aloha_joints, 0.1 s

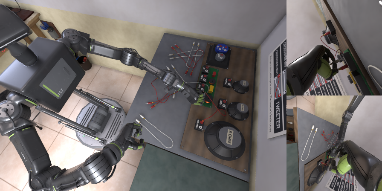R joints 68 34 -40 86 97 -78 -101, 576 -107 224, 68 35 -64, -54 83 -12, 10, tips 17 29 106, 18 65 107, 6 44 74, -10 40 66, -21 39 60. L joints 58 21 -47 53 21 -22 -51, 794 235 74, 82 48 -32, -49 87 4, 0, tips 17 -36 107, 19 -56 108, 7 -45 63, -10 -43 56, -22 -41 51. Torso joints 303. Base. Camera 668 -201 807, -24 40 -88, 93 36 -9
[1.017, 0.363, -0.820, 0.921, 0.360, -0.384, -0.895, 0.00, 0.017, -0.036, 0.107, 0.019, -0.056, 0.108, 0.007, -0.045, 0.063, -0.010, -0.043, 0.056, -0.022, -0.041, 0.051, 1.195, 0.602, -0.695, 1.509, 1.685, -1.366, -1.754, 0.11, 0.017, 0.029, 0.106, 0.018, 0.065, 0.107, 0.006, 0.044, 0.074, -0.010, 0.040, 0.066, -0.021, 0.039, 0.060, 0.303, 0.000, 0.000, 0.000]

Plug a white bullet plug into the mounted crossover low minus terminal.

[1.026, 0.360, -0.828, 0.901, 0.375, -0.373, -0.904, 0.00, 0.018, -0.039, 0.106, 0.020, -0.051, 0.105, 0.007, -0.045, 0.064, -0.010, -0.043, 0.057, -0.022, -0.041, 0.052, 1.194, 0.602, -0.695, 1.510, 1.685, -1.366, -1.754, 0.11, 0.017, 0.029, 0.106, 0.018, 0.066, 0.107, 0.006, 0.044, 0.074, -0.010, 0.040, 0.066, -0.021, 0.039, 0.060, 0.303, 0.000, 0.000, 0.000]
